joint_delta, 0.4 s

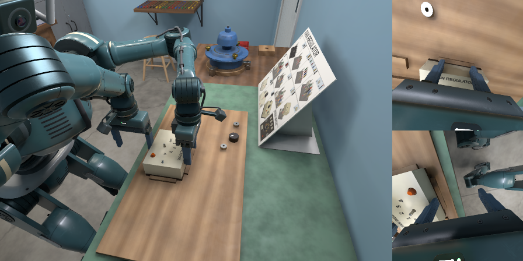R joints 127 1 -112 120 -63 56 14, 258 42 55, -1 1 -100, -100 2 1, 94. L joints 97 23 -94 99 96 -86 -105, 436 39 55, 0 -3 -100, -1 -100 3, 60. Torso joints 244. Base. Camera 560 -424 548, -17 74 -65, 98 20 -3

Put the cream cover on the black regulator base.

R514505517507513511507501 L515496498482520494481499 T499 B500500500
